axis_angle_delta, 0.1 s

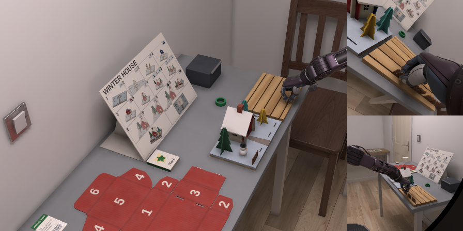R 477 -373 38, 7 0 -100, 100 -1 7, 0, tips 13 33 104, 20 45 104, 5 44 105, -8 33 51, -18 33 46. Base. Camera 95 1184 1242, 39 -67 -63, -88 -46 -5

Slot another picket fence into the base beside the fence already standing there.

position: 0.1 0.0 1.1; thumb: 0.1 0.9 -0.4; index: -0.2 -0.3 -0.1; middle: 0.0 -0.6 -0.3; ring: 0.0 0.0 -0.2; little: 0.0 0.0 -0.2
base: 0.0 0.0 0.0
